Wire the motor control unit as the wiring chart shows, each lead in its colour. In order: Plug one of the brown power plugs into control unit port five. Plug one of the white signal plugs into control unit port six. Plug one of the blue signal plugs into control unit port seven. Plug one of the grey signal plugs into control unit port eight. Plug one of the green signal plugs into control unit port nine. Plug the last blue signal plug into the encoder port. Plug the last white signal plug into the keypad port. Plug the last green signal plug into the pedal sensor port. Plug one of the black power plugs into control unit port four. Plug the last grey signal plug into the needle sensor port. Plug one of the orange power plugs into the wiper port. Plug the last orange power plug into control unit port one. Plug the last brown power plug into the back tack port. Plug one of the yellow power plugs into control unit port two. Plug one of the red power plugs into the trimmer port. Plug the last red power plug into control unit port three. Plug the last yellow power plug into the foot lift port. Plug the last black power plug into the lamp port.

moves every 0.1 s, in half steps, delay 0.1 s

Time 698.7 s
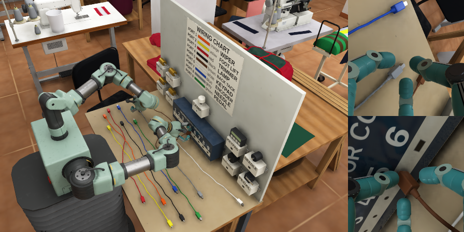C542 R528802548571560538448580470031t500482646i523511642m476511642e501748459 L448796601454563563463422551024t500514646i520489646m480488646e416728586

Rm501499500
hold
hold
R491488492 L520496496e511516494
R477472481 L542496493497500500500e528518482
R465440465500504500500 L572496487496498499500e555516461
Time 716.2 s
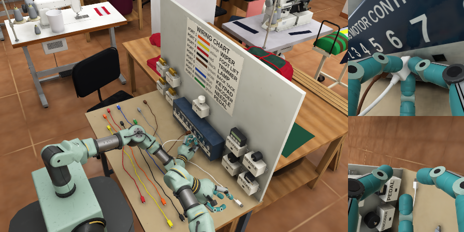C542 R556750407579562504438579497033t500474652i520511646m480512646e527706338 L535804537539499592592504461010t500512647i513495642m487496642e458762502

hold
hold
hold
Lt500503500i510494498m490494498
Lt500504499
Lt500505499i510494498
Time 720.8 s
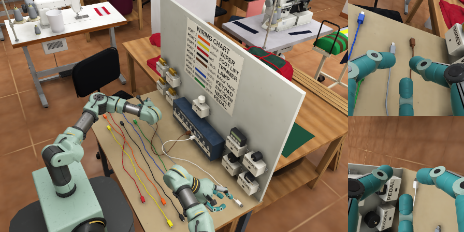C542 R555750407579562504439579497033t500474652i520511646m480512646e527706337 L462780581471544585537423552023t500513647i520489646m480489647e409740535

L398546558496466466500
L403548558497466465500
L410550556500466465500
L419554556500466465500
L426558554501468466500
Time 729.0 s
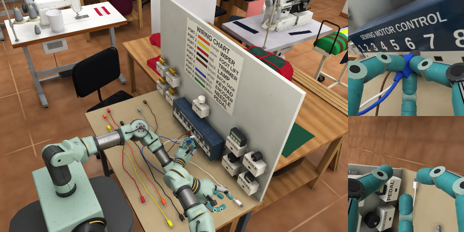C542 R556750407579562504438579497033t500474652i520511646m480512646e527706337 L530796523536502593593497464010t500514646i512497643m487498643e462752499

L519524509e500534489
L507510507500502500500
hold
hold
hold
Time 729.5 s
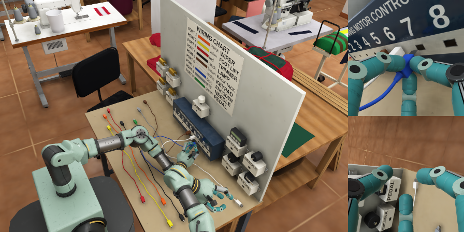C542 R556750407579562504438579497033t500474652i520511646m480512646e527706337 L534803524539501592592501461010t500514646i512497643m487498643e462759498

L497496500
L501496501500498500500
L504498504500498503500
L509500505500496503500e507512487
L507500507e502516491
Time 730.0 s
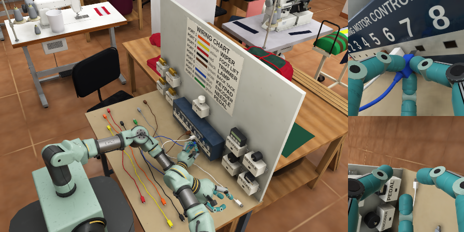C542 R556750407579562504438579497033t500474652i520511646m480512646e527706337 L535803525539502592592502461010t500514646i512497643m487498643e462759497

L506498505e500518494
L504496504
L502496504
L503498503
L503498503
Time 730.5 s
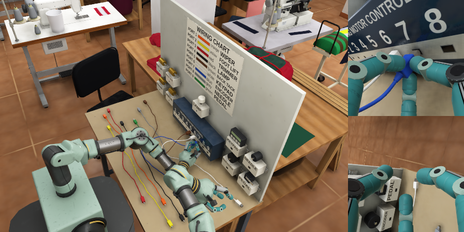C542 R556750407579562504439579497033t500474652i520511646m480512646e527706337 L536803526538502593593502462010t500514646i512497643m487498643e462761496

L504498504
L506496505
L506496505
L506496505
hold
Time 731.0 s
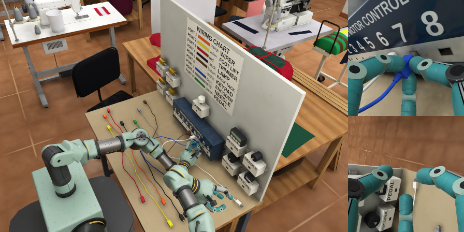C542 R555750407579562504439579497033t500474652i520511646m480512646e527706337 L537803526538502593593502462010t500513646i512496643m487497643e463761495

hold
hold
hold
L503496506501502499500
L507496510501504499500
L510496512
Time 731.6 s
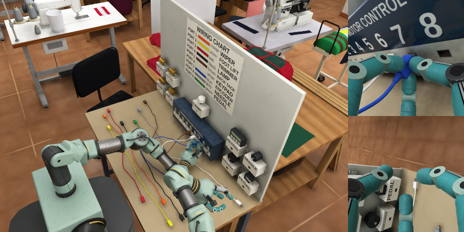C542 R555750407579562504439579497033t500474652i520511646m480512646e527706337 L538803526538502592592502462010t500513646i512496643m487497643e463761495

L512494517e500504497
L513494518500502500500t500502502e500508497
L515494519e500510497
L511494515t500502502
hold
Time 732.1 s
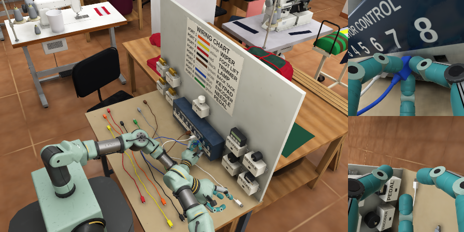C542 R555750406579561504439579497033t500474652i520511646m480512646e527706338 L540803527540502592592503460011t500512647i512494642m487495643e463763495

Lt500504502
Lt500505501
L503494514
L499496510
L496496507
L494496503
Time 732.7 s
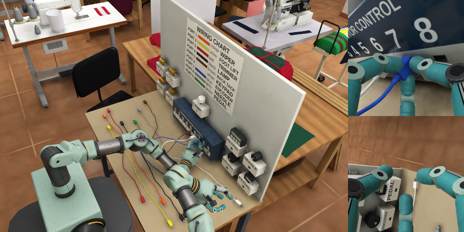C542 R556750407579562504438579497033t500474652i520511646m480512646e527706338 L540803527540501592592503460012t500514646i513495642m487495643e463763495

L494496503
Lt500499500
Lt500498500
L497496503t500496500
Lt500498500
Lt500499500
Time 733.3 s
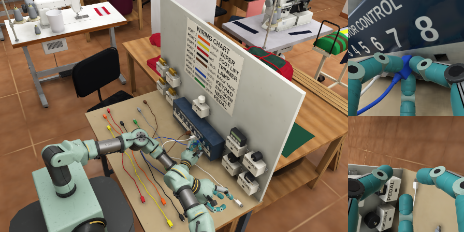C542 R556750407579562504438579497033t500474652i520511646m480512646e527706337 L540803527540501592592503460011t500513647i513495642m487496643e462763496

Lt500501499i510494498m490494498
hold
Lt500502499i510494498m490494498
Li511494498m489494499
Li505497500m496498501
Lt500500501i502499502m500500502
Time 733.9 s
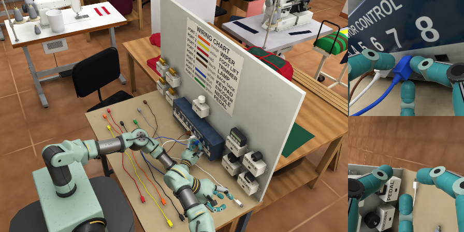C542 R556750407579562504438579497033t500474652i520511646m480512646e527706337 L540803528540501592592503460027t500514646i522489640m477490640e462763496

Lt500499502i499501502m503502502
Lt500498502
Lt500497501i498501500
hold
hold
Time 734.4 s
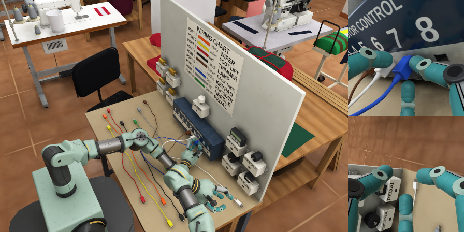C542 R556750407579562504438579497033t500474652i520511646m480512646e527706337 L540803527540501592592502460026t500512648i523489641m478490642e462763496

Lt500500498
Lt500501497
Lt500502496
Lt500502496
Lt500501498
L494498500t500500502i500500501
L493498502t500499503i498500503m501499502
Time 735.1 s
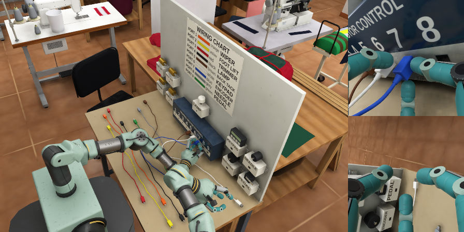C542 R556750407579562504438579497033t500474652i520511646m480512646e527706337 L540803528540501592592502460027t500515643i523489641m478490642e462763496

Lt500499503i497500504m502499503
Lt500498502m502499503
Lt500497502
hold
Lt500497500
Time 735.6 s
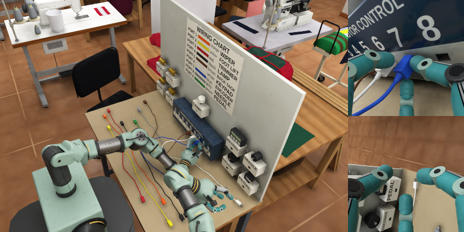C542 R556750407579562504438579497033t500474652i520511646m480512646e527706337 L539803527540501592592502460025t500514647i521489645m479489645e462763496

L494498503t500498498
L491496483t500498496
L486490462t500499495
L483464451495492493500t500500495
L481428458491484489500t500502500
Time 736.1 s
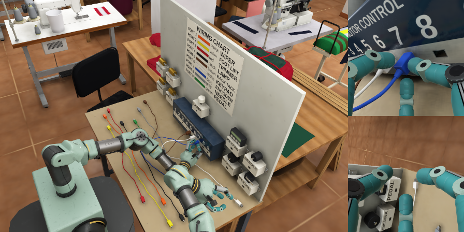C542 R556750407579562504438579497033t500474652i520511646m480512646e527706337 L538803524540502592592502460022t500511644i520489645m479489646e462763496

L481396488485474481500t500502503i500500501m501500501
L481376518482468478500
L479368540479466475500i499500501e501448517
L479366549479464475500e502442513
L475370553478464477500e505438510
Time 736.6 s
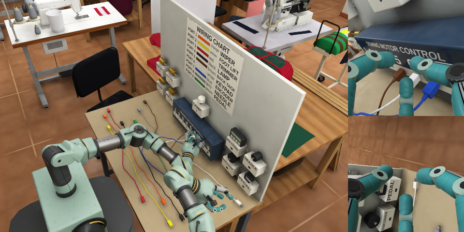C542 R556750407579562504438579497033t500474652i520511646m480512646e527706337 L534779526520510598597484482023t500514646i520489646m480489646e461755500

L474374555479464475500m500499500e507438504
L468382558481464474500
L464394559482464472500
L456412563483464471500
L450430566486464471500
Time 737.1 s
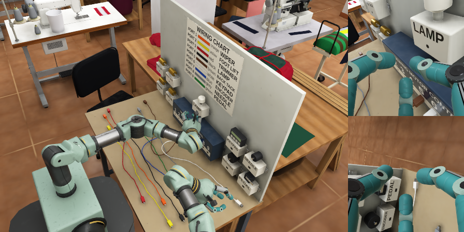C542 R556750407579562504438579497033t500474652i520511646m480512646e527706337 L529757537499521598594467508023t500514646i520489646m480488647e462745501

L440450567489466471500
L433468569492466468500
L425490569496466466500
L418510571499464466500e468504538
Re503506503 L412534571501466466500e455494548
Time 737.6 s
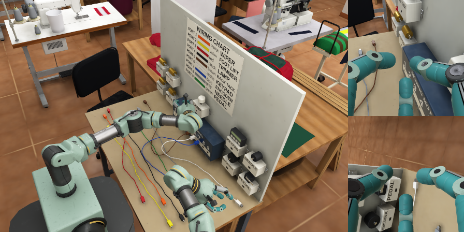C542 R556750407579562504438579497033t500474652i520511646m480512646e527706337 L514750553480531593577446535023t500514646i520489646m480488647e457742507

Re503506503 L407548572504466466500e447480554
Re503506503 L404562569504466466500e441476555
L401568569504466466500e445476547
L405572567504468463500e444482543
L406574569503468462500e449502540
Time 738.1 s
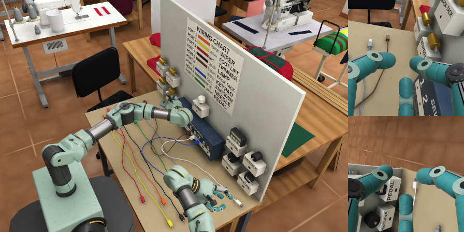C542 R556750407579562504439579497033t500474652i520511646m480512646e527706337 L495763568466535587551429548023t500514646i520489646m480488647e445737518

L412574569503470462500e449520537
L415574568500470462500
L420576565500470462500
L425576564500472459500
L429576562500474459500
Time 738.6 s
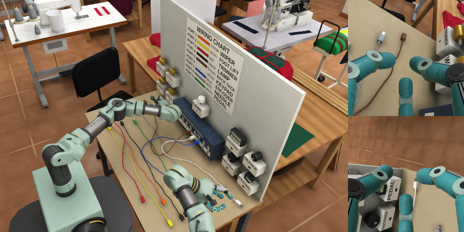C542 R555750407579562504439579497033t500474652i520511646m480512646e527706337 L480778581459543580521419555023t500514646i520489646m480488647e435740525

L433574561500474459500
L434576559497476459500
L436576561498476458500
L437578562497478459500
L442578560499480463500
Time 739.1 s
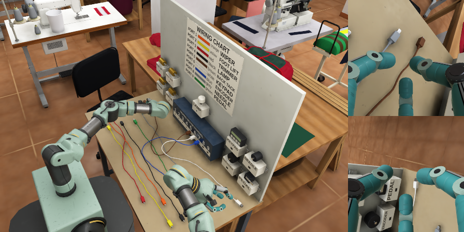C542 R555750407579562504439579497033t500474652i520511646m480512646e527706337 L466796594460556572486418556023t500514646i520489646m480488647e424748530

L454570550499486475500
L466560537499492486500
L481538521
L492516509500500497500
hold
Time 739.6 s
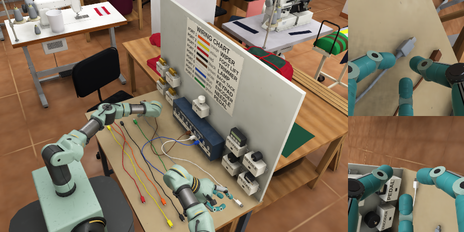C542 R555750407579562504439579497033t500474652i520511646m480512646e527706337 L458810604462563568470422555023t500514646i520489646m480488647e420754531

L498496496
hold
hold
L493504507
L487512518500498500500
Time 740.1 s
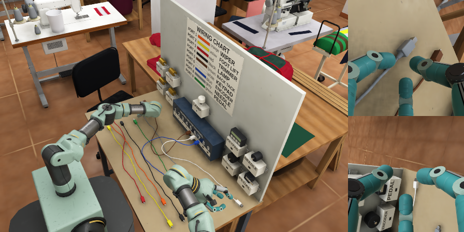C542 R555750407579562504439579497033t500474652i520511646m480512646e527706337 L458810604463563568470422555023t500514646i520489646m480488647e419754531

L481518529
L479520532
L481518529
L481514523
L488508516
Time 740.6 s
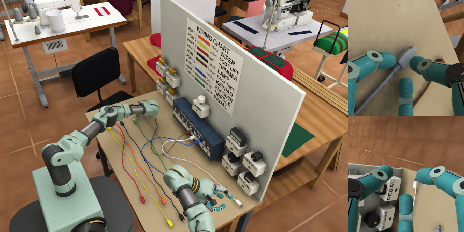C542 R555750407579562504439579497033t500474652i520511646m480512646e527706337 L455814610462563568469422555023t500514646i520489646m480488647e422757530

L490504510
L493502505
hold
hold
hold
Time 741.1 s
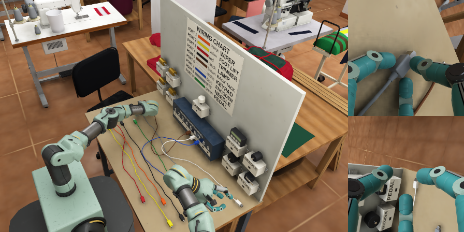C542 R555750407579562504439579497033t500474652i520511646m480512646e527706337 L453816612462563568469422555023t500514646i520489646m480488647e423758529

L498496496
hold
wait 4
L498494493
L500494492
hold
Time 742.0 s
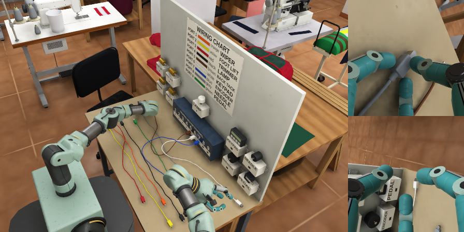C542 R555750407579562504439579497033t500474652i520511646m480512646e527706337 L453816612462563568469422555023t500514646i520489646m480488647e423758529

hold
hold
L497496497500498500500
L496496499
L496496499
L497496497501498501500
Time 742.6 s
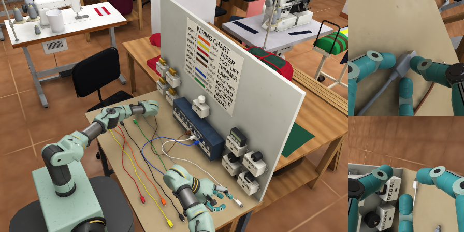C542 R555750407579562504439579497033t500474652i520511646m480512646e527706337 L453815612462563567469422555023t500514646i520489646m480488647e424758529

hold
hold
hold
hold
Li486508497m513508498
Li479512488m521512488
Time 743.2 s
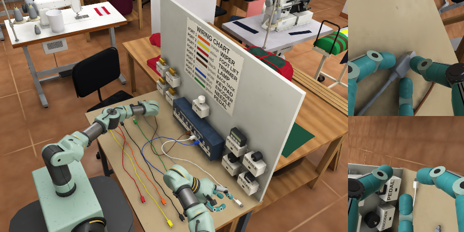C542 R555750407579562504439579497033t500474652i520511646m480512646e527706337 L453815612461562567469422554021t500514646i518490646m482489646e425759528

Li480512488m520512488
Li479510486m521510486
Li477505486m523506486
Li476502486m524502486
Lt500498501
